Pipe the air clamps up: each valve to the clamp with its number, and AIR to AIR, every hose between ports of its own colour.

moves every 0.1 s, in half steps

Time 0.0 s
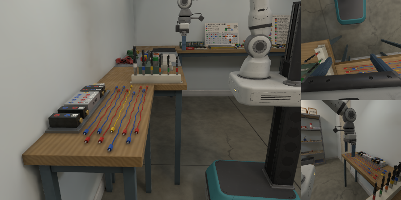C518 R545538580500600500488500401110e623433564

hold
B500500502
B500500508
B500500516
B500500528
B500500539
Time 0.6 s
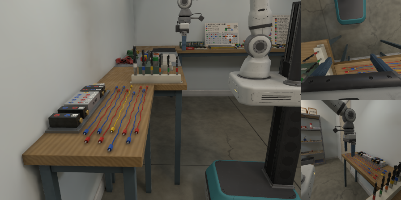C518 R544538578500600500490500400110e622433563

R499500498 B500500551
B500501560
R501500497 B501501571
B501501579
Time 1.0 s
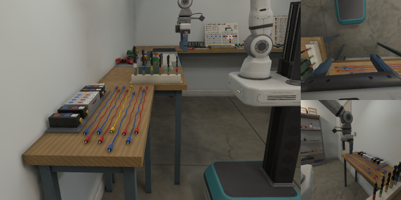C518 R543538567500600500501500400110e622433561

B501501589
B500502595
R499500498 B500502602
B500503610
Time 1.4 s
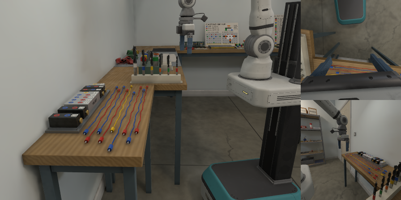C518 R544538548501600500519500402110e623433557

B502505616
R498502497500498500500 B501504620
R501500502 B499503623
B501507621
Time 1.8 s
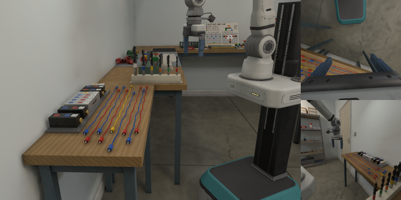C518 R550537524500600500544499410110e624433551

B502509616
B499505612
B500507612
B503512605
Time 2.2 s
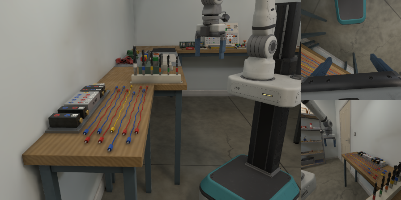C518 R563537499500600499566499425110e627433544

B500507600
B501508602
B504513589
B501509578
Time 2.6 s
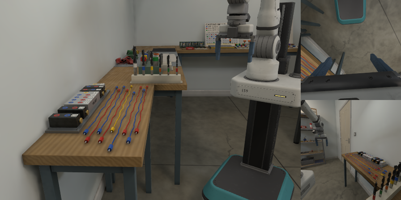C518 R581538477500600500582500443110e631433540

R494498510 B499508575
B500512569
B499511564
B497510561
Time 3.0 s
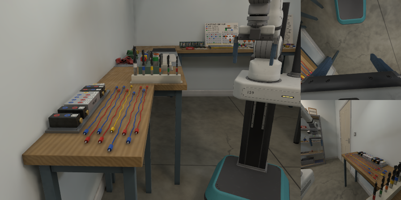C518 R594538468500600501590500457110e634433537

B498512552
B498513542
R499502498500502500500 B498512536
B498513525
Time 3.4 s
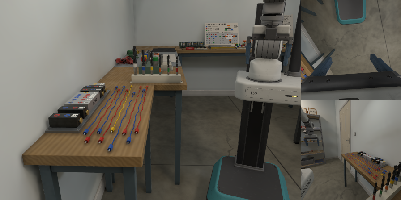C518 R602538464500600500594500466110e636433536

hold
R498500501 B498513503
B501513492
B505514479
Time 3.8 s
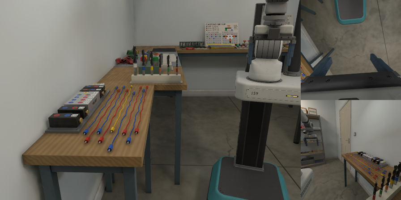C518 R603538462500600500595500467110e636433535

B509513464
B513513446
B516512427
R497500499 B519510410
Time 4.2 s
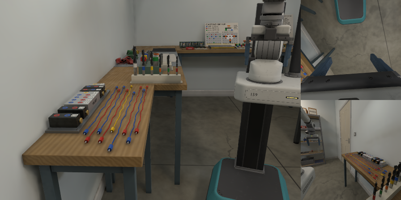C518 R597538458500600500593500464110e632433529

B522509396
B525507384
R498500501 B527506375
R498500501500502500500 B529503366
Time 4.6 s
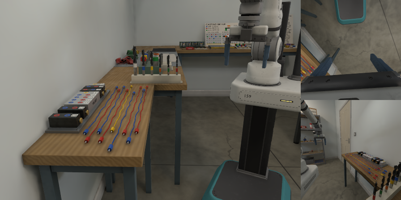C518 R578538457500600500586500449110e624433521

B531501360
B533499355
B534497352
B538492352
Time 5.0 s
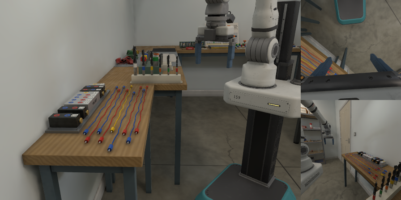C518 R551537463500600500571500430110e611433514

B537493355
R503500501 B534493362
B537486380
B538484396
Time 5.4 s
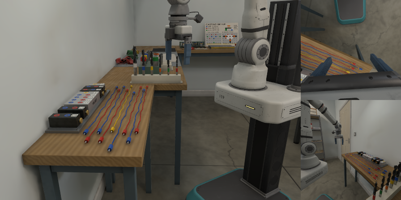C518 R521537482500600500544500410110e594433512

R494504501 B533490410
B533485425
B532482440
R491504505 B526484441
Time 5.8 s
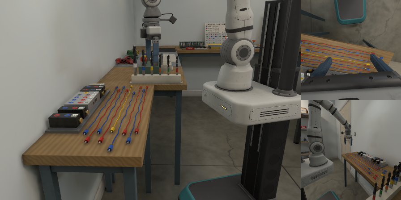C518 R499538501501600499522499402110e580433511

B523482446
R502498499500498500500 B519479456
B514480459
B510479467
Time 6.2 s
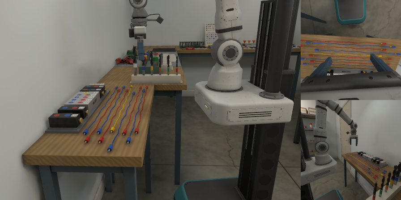C518 R489538514501600499507499400110e569433512

B507477481
R495502503 B503477488
B500477492
hold
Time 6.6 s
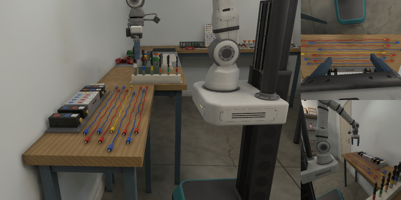C518 R486538517500600500503500400110e566433512

R501500502
hold
hold
R500500500
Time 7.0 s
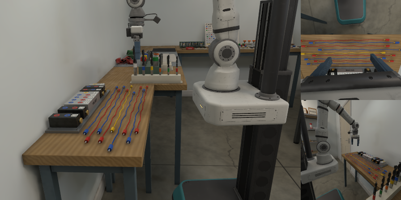C518 R487538517500600500503500400110e566433512

hold
hold
R473484501499500503500 B500500500
R440466504499502507500
R406450505501504513500
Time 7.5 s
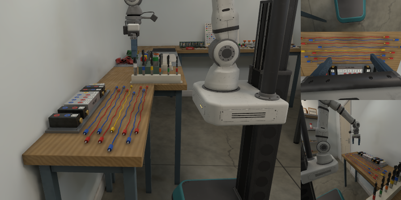C518 R481534517498600499503499400110e563433512

R393440506502506515500
R384432506501506518500
R375434507500506521500
R375434507500506521500
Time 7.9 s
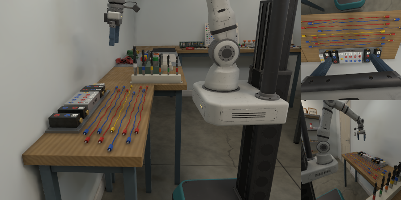C518 R458522518486599500499500400110e553435513

R379434506500506521500
R396442506500504516500
R418456505501502513500
R455474502
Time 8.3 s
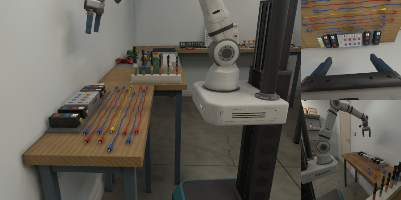C518 R436510519476597501496500400110e542439514

R484490500
hold
hold
hold
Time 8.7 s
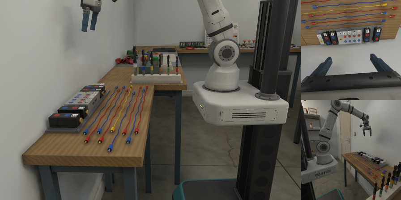C518 R434509519474597501496500400110e540439514

R502506499e502506499
R500518500e502520499
R500534500e500536500
R500546500e500544500
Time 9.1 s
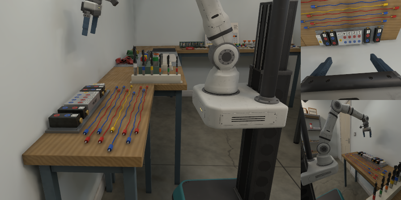C518 R434514519474597501496500400110e540443514

R500556500e500546500
R500552500e500544500
R500546500e500544500
R500542500e502544499
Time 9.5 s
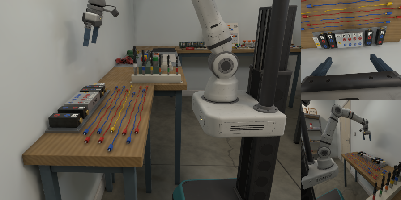C518 R434524519474597501496500400110e540452514

R500544500e500544500
R500544500e500542500
R500542500e500542500
R503540501e502542499
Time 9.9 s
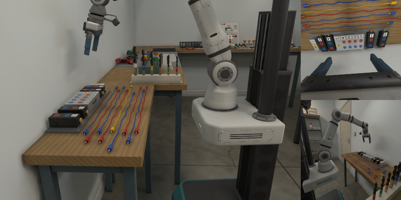C518 R434533519474597501496500400110e540461514

R500540500e502544499
R500542500e500544500
R500538500e500544500
R500526500e503538501
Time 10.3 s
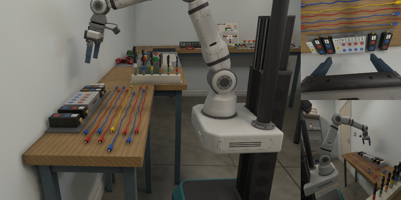C518 R434541519474597501496500400110e540470514

hold
hold
hold
hold
hold
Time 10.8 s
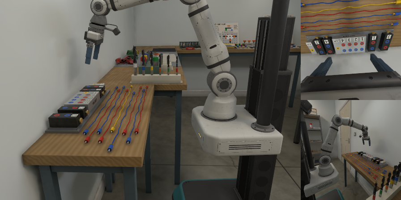C518 R434542519474597501496500400110e540473514

R508510530506488494460
R513518564513474486460
R516524590518462478460
R518528596521454476460
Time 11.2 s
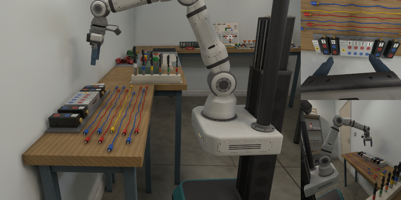C518 R436545530482598505512507401097e537474516

R519526595523450476460
R519526590523450476460
R516524585525450475460
R517526582525450475460
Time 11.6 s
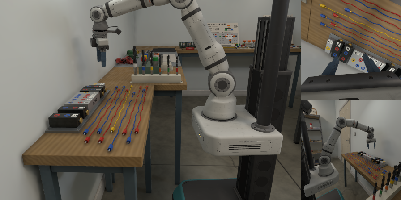C518 R440550549495599516547517414070e532477521

R517526582525450475460
R517526582523452476460
R516530581523450476465
R515534579525450475500
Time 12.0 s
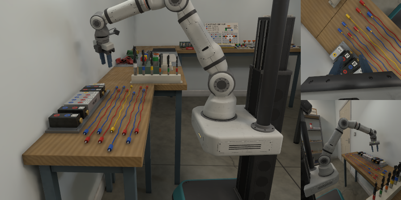C518 R443556565504595532577518439040e528480524

R515540579525450475500
R513548575523450476500
R511562572523450476500
R510574566523452476500
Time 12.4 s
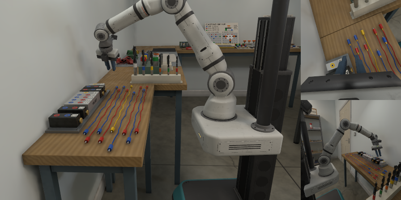C518 R446565581506587549596509473023e525482527

R507588553519460480500
R504590544514472488500
R503576530508484493500
R502556520
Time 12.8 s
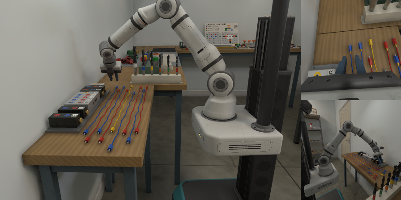C518 R447583591503581558600500495023e519487531

R500528509
hold
R500500500
hold
